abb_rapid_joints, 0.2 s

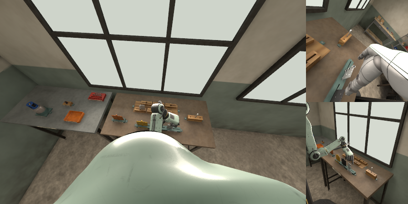R joints 17 -1 111 -39 -108 76, 400 -228 983, -4 2 -100, -30 -95 0, 80, tips 19 -13 148, 20 120 150, 8 52 91, -13 48 79. Torso joints 826. Base. Camera 100 -14 1795, 55 -11 -83, -19 -98 0
MoveAbsJ [17.4,-0.9,110.7,-39.0,-107.8,76.1], vmax, fine, tool0;
g_MoveTo 79.7;
Set_thumb [19.3,-12.6,147.6];
Set_index [20.1,120.0,150.0];
Set_middle [7.8,52.3,90.8];
Set_ring [-13.4,47.9,79.5];
Set_torso [826.4];
Set_base [0.0,0.0,0.0];

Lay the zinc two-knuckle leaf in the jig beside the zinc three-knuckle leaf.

MoveAbsJ [14.9,-0.2,110.9,-39.1,-108.9,78.4], vmax, fine, tool0;
g_MoveTo 70.3;
Set_thumb [19.3,-4.6,148.6];
Set_index [19.1,113.0,150.0];
Set_middle [7.9,52.1,89.8];
Set_ring [-13.4,47.7,79.4];
Set_base [-0.2,0.0,0.0];
